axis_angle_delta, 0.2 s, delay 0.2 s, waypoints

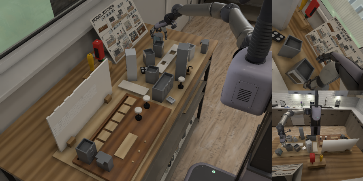R 597 -413 132, 0 0 -100, 98 20 0, 69, tips 12 -2 104, 20 80 106, 5 80 105, -8 34 55. Base. Camera 45 824 993, 37 -62 -69, -88 -48 -4

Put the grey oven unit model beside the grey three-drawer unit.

position: -0.1 1.0 -1.5; rotation: -0.18 -0.01 -0.98 0.5; gripper: 6.9; thumb: 0.0 0.0 0.0; index: 0.0 0.0 0.0; middle: 0.0 0.0 0.0; ring: 0.0 0.1 -0.1
base: 0.0 0.1 0.0
